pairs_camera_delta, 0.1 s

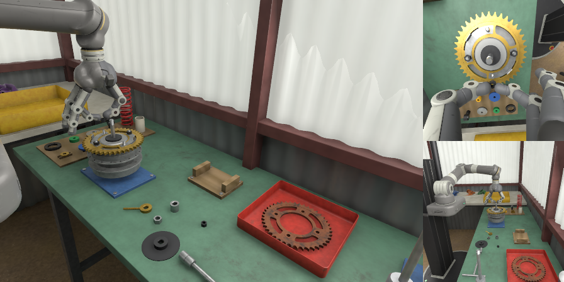R -335 -69 846, -4 90 44, -76 25 -59, 6, tips 0 -17 159, 30 95 176, 0 12 160, -30 95 176. Base. Camera 1243, 5 -90 -44

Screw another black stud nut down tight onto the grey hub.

position x=-2 y=+20 z=+9 rotation rx=-0.6 ry=+5.7 rz=+2.8 grip=-6 thumb thumb_x=+0 thumb_y=+10 thumb_z=-6 index index_x=+0 index_y=+1 index_z=+0 middle middle_x=+0 middle_y=-14 middle_z=-8 ring ring_x=+0 ring_y=+1 ring_z=+0 | base forward=+0 left=+0 turn_left=+0.0
